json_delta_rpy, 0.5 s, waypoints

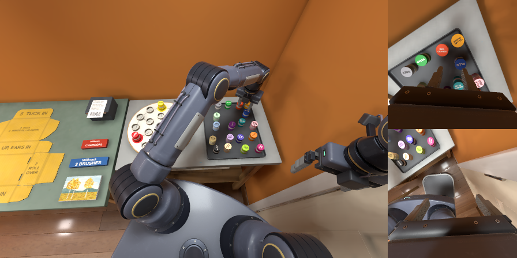R 261 -229 313, 0 0 -100, 0 -100 0, 110. L 633 -11 86, 9 -1 -100, -16 -99 0, 44. Base. Head 22 58. Camera 36 25 729, 49 20 -85, 38 -93 0

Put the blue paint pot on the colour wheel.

{"right": {"position": {"x": 0.1, "y": -0.3, "z": -0.2}}, "left": {"position": {"x": 7.5, "y": -26.2, "z": -12.9}, "rotation": {"roll": -0.3, "pitch": -0.5, "yaw": -0.7}}, "base": {"forward": -0.2, "left": 0.0, "turn_left": 0.0}, "head": {"pan": -0.1, "tilt": 0.0}}
